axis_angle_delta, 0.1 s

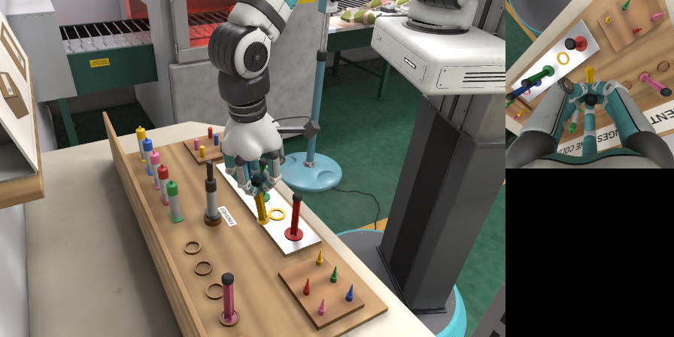R 497 330 175, -13 -6 -99, 91 39 -14, 6, tips 0 -10 144, 6 -3 143, 6 9 145, -7 9 145, -7 -3 143. Base. Camera 554 879 588, -7 -82 -56, -100 8 1

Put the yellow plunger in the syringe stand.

position: -0.8 -4.6 -0.7; rotation: -0.36 0.93 0.02 1.4; gripper: 2.7; thumb: 0.0 2.5 -1.9; index: -2.5 1.2 -2.3; middle: -2.1 -3.1 -3.4; ring: 2.0 -3.0 -3.1; little: 2.5 1.4 -2.4
base: 0.0 0.0 0.0
